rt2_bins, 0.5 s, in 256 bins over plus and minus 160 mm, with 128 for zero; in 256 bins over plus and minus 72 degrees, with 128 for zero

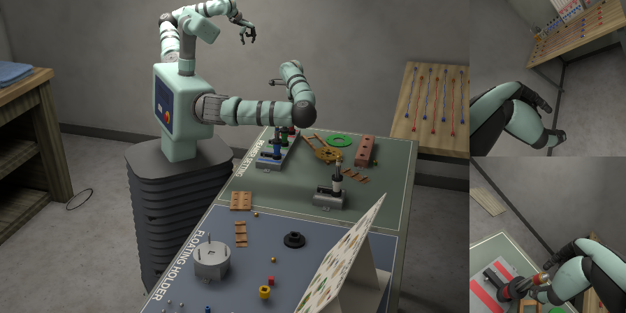R 451 -90 1059, 0 0 -100, 65 76 0, 19, tips 13 17 105, 13 61 106, 6 36 61. L 457 333 1207, 0 0 -100, -100 0 0, 19, tips 13 -17 105, 13 -62 105, 5 -36 62. Base. Camera -565 -1852 1952, 34 80 -49, 91 -41 -3

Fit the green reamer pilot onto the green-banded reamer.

0 132 120 157 128 128 127 195 128 128 128 128 128 128 128 128 128 128 128 128 128 128 128 195 128 128 128 128 128 128 128 128 128 128 128 128
